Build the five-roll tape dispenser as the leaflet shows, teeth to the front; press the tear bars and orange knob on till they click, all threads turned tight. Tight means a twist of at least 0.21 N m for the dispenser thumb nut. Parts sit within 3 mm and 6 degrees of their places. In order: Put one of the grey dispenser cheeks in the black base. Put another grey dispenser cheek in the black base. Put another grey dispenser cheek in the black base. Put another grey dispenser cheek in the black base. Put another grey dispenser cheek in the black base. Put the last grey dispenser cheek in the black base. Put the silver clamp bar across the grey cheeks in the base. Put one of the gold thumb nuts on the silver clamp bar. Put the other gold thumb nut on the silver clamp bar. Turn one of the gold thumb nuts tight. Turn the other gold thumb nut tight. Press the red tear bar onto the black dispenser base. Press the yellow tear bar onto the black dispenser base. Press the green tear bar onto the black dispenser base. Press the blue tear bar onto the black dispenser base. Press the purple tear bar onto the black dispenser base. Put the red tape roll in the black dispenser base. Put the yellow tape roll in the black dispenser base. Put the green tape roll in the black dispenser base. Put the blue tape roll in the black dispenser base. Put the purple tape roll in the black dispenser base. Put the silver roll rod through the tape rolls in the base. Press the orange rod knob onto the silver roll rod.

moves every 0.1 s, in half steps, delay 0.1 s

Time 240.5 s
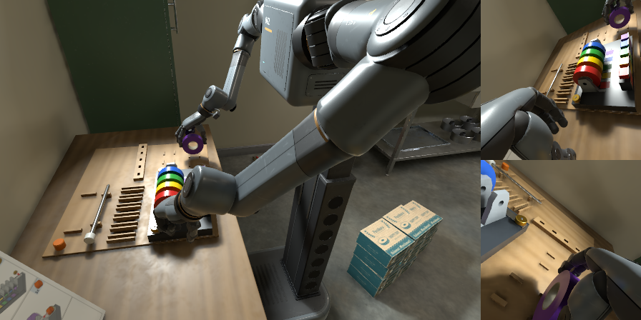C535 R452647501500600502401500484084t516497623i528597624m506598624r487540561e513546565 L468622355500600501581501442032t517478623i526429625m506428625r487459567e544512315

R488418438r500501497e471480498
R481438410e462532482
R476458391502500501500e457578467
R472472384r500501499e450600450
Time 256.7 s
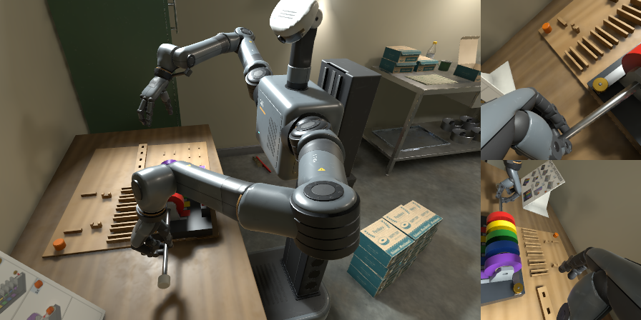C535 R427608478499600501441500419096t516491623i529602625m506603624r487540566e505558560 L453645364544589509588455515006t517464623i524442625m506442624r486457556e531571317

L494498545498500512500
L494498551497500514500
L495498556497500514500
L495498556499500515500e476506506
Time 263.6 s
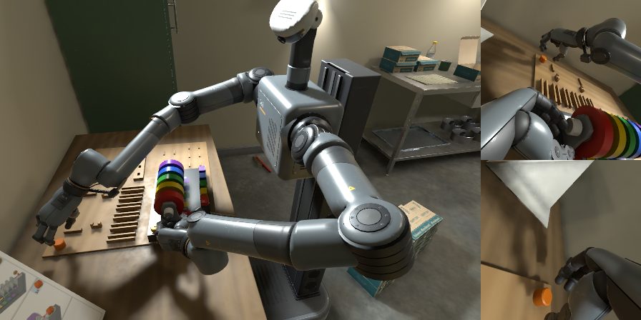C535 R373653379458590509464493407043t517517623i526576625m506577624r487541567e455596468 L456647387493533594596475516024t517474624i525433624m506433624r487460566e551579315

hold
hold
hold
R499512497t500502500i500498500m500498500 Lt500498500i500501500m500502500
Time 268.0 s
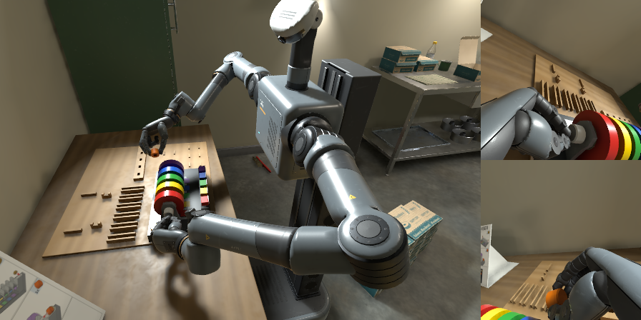C535 R428627451512562422402494481019t516528623i525563625m506563624r486543556e499582564 L452647387493532594595474515000t517458623i524447624m506450624r487459561e551584314

R532520541482512485500
R530524541484510486500
R525552537488510487500
R518578526491508490500t504523492i499485495m500491496
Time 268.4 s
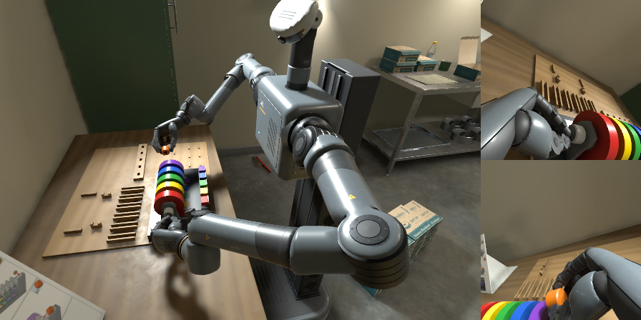C535 R436631459511550414401504489019t516528623i525563625m506563624r486543556e513586567 L452647387493532594595474515000t517458623i524447624m506450624r487459561e551584314

R510574512493504495500t504520494i499487496m500492497
R503552503t504519494m500493497
R502528501t503521493i499486495m500492496
Rt502517495i499488496m500494497
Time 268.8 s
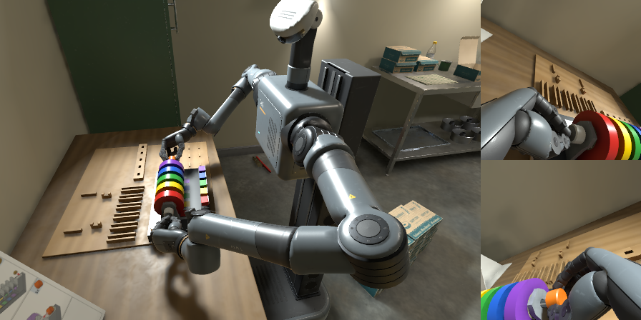C535 R438645462510545411401508493019t517527623i525563625m506563624r486543556e519599567 L452647387493533594595474516000t517458623i524447624m506450624r487459561e551584314

hold
R500500500t502518495m500494498
hold
R498502499494500500500 L499500502
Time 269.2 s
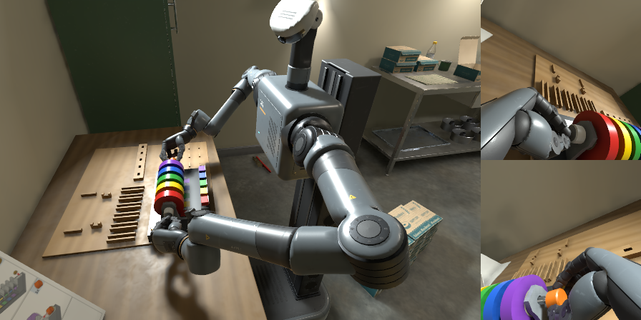C535 R438647463510545411401508493019t517527623i525563625m506563624r486543556e519600567 L452647387493533594595474516000t517458623i524447624m506450624r487459561e551584314

R496504499485498499500 L499500504
R496504499482498498500 L498500506
R497504497482500498500 L498500506e501508498
R498502493488500498500 L499500504
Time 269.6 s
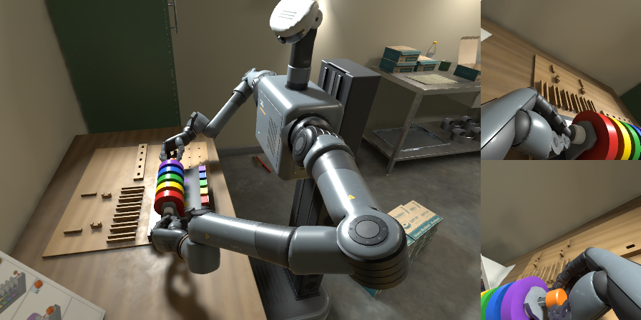C535 R438647462511537408401508491019t517527623i525563625m506563624r486543556e519603567 L452647387493532594595474516000t517458623i524447624m506450624r487459561e551584314

R502500490
R502500490
R502500488 L499500502
R502500488
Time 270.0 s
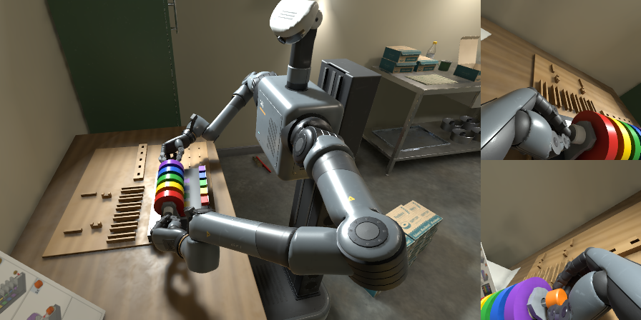C535 R438647460511532406401509491019t517527623i525563625m506563624r486543556e519606566 L452647388493533594595474516000t517458623i524447624m506450624r487459561e551585314

R502500488
R502500490 L501500504
R502498490
hold
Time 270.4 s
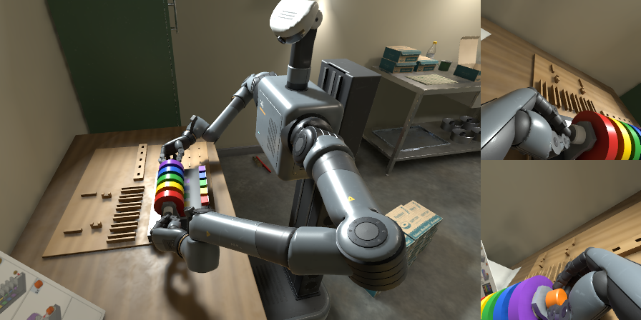C535 R438647458511532406401509491019t517527623i525563625m506563624r486543556e519609565 L452647388493533594595474516000t517458623i524447624m506450624r487459561e551585314

R501500496t503520494i499487496m500493497
Rt504523492i499486495m500491496
Rt504525491i499485494m500490496
Rt503522493i499487496m500492497 Lt500497499
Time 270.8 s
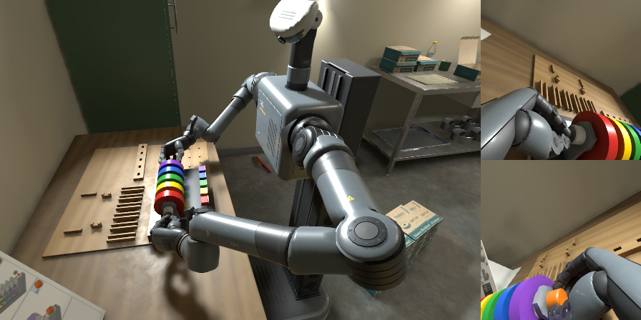C535 R438647457511533406401509491019t516527623i525563625m506562624r486543556e519609565 L451647388493533594595474516000t517458623i524447624m506450624r487459561e551585314

R501500498t501509498i500494499m500497499 Li500501500
R500500500t500499500i500500501m500501500
Rt500499500i500501500m500501500
Rt500498500i500502500m500502500
Rt500498500i500502499m500502500
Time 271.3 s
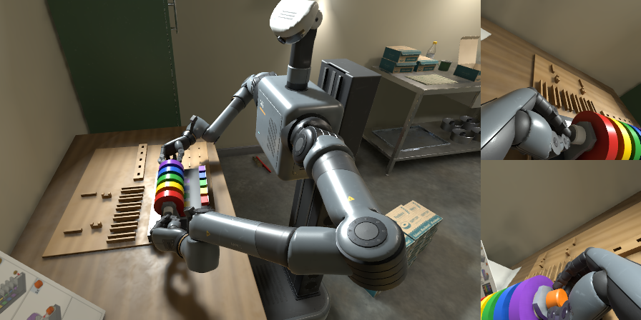C535 R438647457511533406401509491023t516525623i525565626m506564624r486543556e519609565 L451647388493533594595474516000t516459623i524448624m506450624r487459561e551585314

Rt500496500i500505499m500505500 Lt500497499
Rt501494500i501508499m500507500r500499505
Rt501497500r500497506
Ri500503500r500498507
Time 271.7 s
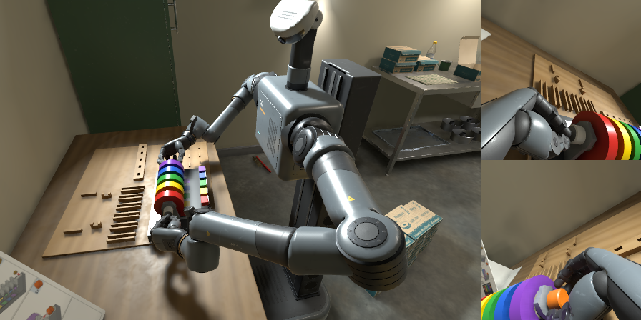C535 R438647457511533406401509491034t516521623i526571625m506570624r487542559e519609565 L452647388493532594595474516000t516459623i524447624m506450624r487459561e551585314

Rr500499505
R500500506r500500504
R499500508m500501501
R496500516
